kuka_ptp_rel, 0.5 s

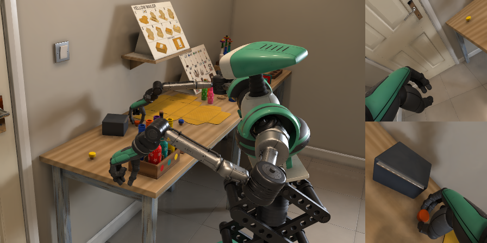R joints 71 77 -62 80 71 -49 21, 595 -536 26, 0 0 -100, 97 -26 0, 25, tips 14 23 124, 24 65 126, 6 63 126, -10 40 66, -21 39 59. L joints 68 77 -34 101 87 -74 -2, 552 379 192, 0 1 -100, -93 36 0, 13, tips 15 -33 124, 24 -61 125, 6 -61 125, -10 -40 66, -21 -40 59. Torso joints 152. Base. Camera 432 1471 822, -4 -93 -36, -100 2 5

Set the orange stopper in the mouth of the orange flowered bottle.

R: PTP_REL {A1 1.81, A2 0.77, A3 1.53, A4 1.36, A5 0.33, A6 -3.44, A7 -0.32}
R: GRIP(8.3)
R: SET_thumb({thumb_x 0.5, thumb_y 9.8, thumb_z -2.1})
R: SET_index({index_x -0.5, index_y -5.3, index_z -1.0})
R: SET_middle({middle_x 0.0, middle_y -1.2, middle_z -1.2})
R: SET_ring({ring_x 0.1, ring_y 0.5, ring_z -5.1})
R: SET_little({little_x 0.5, little_y 0.8, little_z -4.1})
L: PTP_REL {A1 -0.05, A2 0.10, A3 0.02, A4 0.03, A5 0.08, A6 0.06, A7 -0.03}
